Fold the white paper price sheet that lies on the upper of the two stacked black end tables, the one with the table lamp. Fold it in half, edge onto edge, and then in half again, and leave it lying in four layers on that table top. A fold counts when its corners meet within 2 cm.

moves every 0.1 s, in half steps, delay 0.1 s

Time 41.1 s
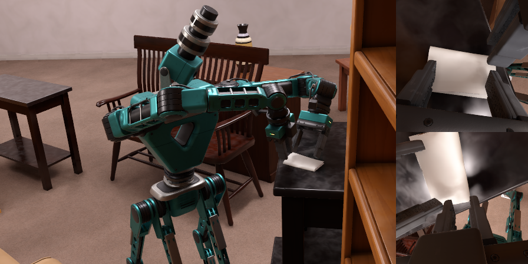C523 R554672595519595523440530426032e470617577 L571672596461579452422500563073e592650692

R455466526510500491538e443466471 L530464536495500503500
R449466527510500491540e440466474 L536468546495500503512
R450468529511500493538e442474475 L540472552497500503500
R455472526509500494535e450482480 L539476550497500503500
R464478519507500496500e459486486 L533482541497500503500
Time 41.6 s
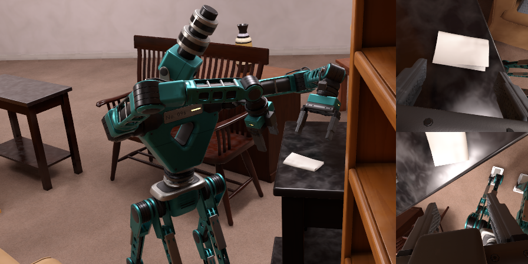C523 R541663603526591532443541429077e454609570 L581663608459575449422500563094e590649703

R471482516505498497500 L524486531
R484492508 L515492517
R496498501502500500500
hold
hold
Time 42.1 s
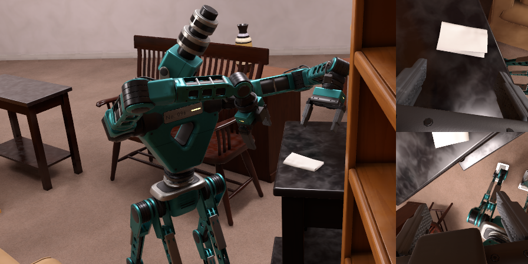C523 R537660605528590534444544430094e450608568 L584661612458574448422500563094e589648706

L500500500
hold
hold
hold
hold
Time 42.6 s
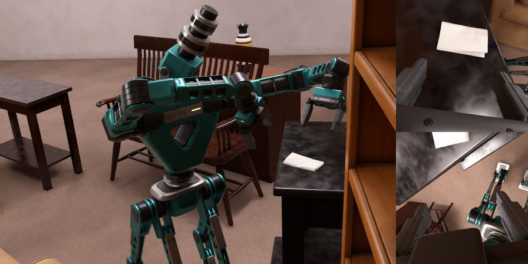C523 R537660605528590534444544430094e450608568 L584661612458575448422500563094e589648706

hold
hold
hold
hold
hold
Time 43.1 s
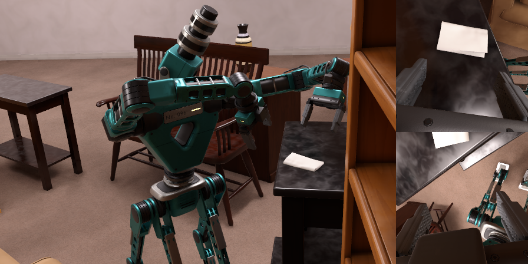C523 R537660605528590534444544430094e450608568 L584661612458575448422500563094e589648706

done
